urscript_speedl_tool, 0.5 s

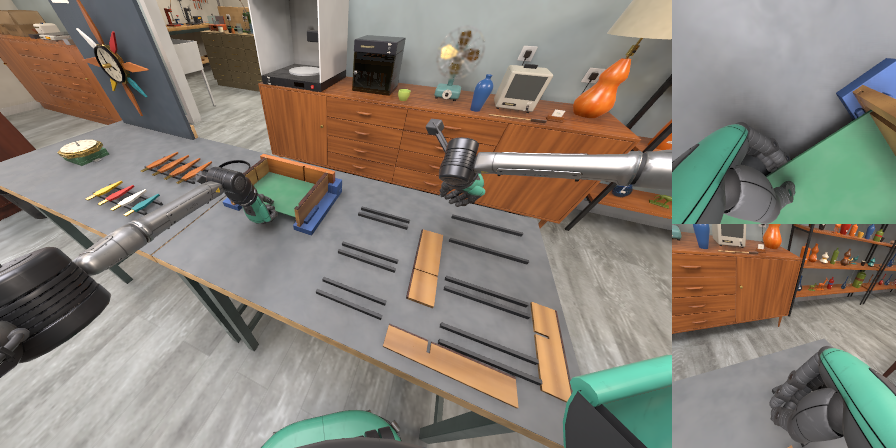R 296 366 493, -8 90 42, 94 -7 32, 0, tips 15 41 124, 21 51 126, 4 50 125, -12 51 122, -28 53 109. L -201 470 565, 34 41 85, 13 -91 38, 4, tips 14 -43 122, 22 -61 125, 7 -62 125, -10 -43 56, -21 -37 57. Base. Head -10 40. Camera 506, 1 70 71, 100 -1 0

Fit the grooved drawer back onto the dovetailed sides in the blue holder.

speedl(in_tool([0.000, 0.000, 0.000, 0.00, 0.00, 0.00]), a=5) # right
rq_move(254) # right
set_thumb([0.000, 0.000, 0.000]) # right
set_index([0.000, 0.000, 0.000]) # right
set_middle([0.000, 0.000, 0.000]) # right
set_ring([0.000, 0.000, 0.000]) # right
set_little([0.000, 0.000, 0.000]) # right
speedl(in_tool([0.001, 0.081, -0.135, 0.00, 0.00, 0.00]), a=5) # left
rq_move(231) # left
set_thumb([0.000, 0.016, 0.004]) # left
set_index([0.002, 0.004, 0.000]) # left
set_middle([0.000, 0.002, 0.000]) # left
set_ring([0.000, 0.008, 0.009]) # left
set_little([0.000, 0.000, 0.000]) # left
set_base([0.000, 0.000, 0.000])
set_head([0.00, 0.00])
